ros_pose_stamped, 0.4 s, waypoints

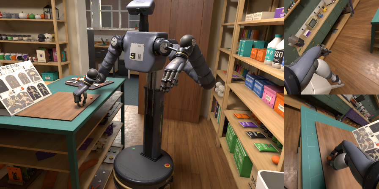R 478 -169 883, 0 0 -100, 99 -13 0, 2, tips 15 34 124, 16 59 126, 6 44 72, -10 40 63, -21 39 57. L 409 460 1126, 0 0 -100, -100 0 0, 96, tips 15 12 123, 21 -106 124, 4 -106 125, -13 -107 122, -28 -104 102. Base. Camera 1185 927 1382, -74 -60 -32, -64 77 3
right_pose: {position: {x: 0.4780, y: -0.1689, z: 0.8830}, orientation: {x: 0.753, y: 0.658, z: 0.001, w: 0.002}}
right_gripper: {position: 0.0022}
right_thumb: {thumb_x: 0.0148, thumb_y: 0.0339, thumb_z: 0.1240}
right_index: {index_x: 0.0157, index_y: 0.0588, index_z: 0.1255}
right_middle: {middle_x: 0.0062, middle_y: 0.0436, middle_z: 0.0716}
right_ring: {ring_x: -0.0098, ring_y: 0.0403, ring_z: 0.0629}
right_little: {little_x: -0.0208, little_y: 0.0395, little_z: 0.0572}
left_pose: {position: {x: 0.4086, y: 0.4598, z: 1.1256}, orientation: {x: 0.707, y: -0.707, z: 0.000, w: 0.000}}
left_gripper: {position: 0.0960}
left_thumb: {thumb_x: 0.0150, thumb_y: 0.0120, thumb_z: 0.1231}
left_index: {index_x: 0.0211, index_y: -0.1057, index_z: 0.1242}
left_middle: {middle_x: 0.0040, middle_y: -0.1062, middle_z: 0.1253}
left_ring: {ring_x: -0.0126, ring_y: -0.1069, ring_z: 0.1215}
left_little: {little_x: -0.0282, little_y: -0.1044, little_z: 0.1022}
base: {forward: 0.0000, left: 0.0000, turn_left: 0.000}

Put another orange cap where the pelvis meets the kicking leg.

right_pose: {position: {x: 0.4784, y: -0.1841, z: 0.9137}, orientation: {x: 0.753, y: 0.658, z: 0.000, w: 0.001}}
right_gripper: {position: 0.0000}
right_thumb: {thumb_x: 0.0157, thumb_y: 0.0408, thumb_z: 0.1221}
right_index: {index_x: 0.0168, index_y: 0.0525, index_z: 0.1235}
right_middle: {middle_x: 0.0063, middle_y: 0.0437, middle_z: 0.0667}
right_ring: {ring_x: -0.0098, ring_y: 0.0404, ring_z: 0.0590}
right_little: {little_x: -0.0207, little_y: 0.0397, little_z: 0.0543}
left_pose: {position: {x: 0.4088, y: 0.4598, z: 1.1256}, orientation: {x: 0.707, y: -0.707, z: 0.000, w: 0.000}}
base: {forward: 0.0000, left: -0.0002, turn_left: 0.000}
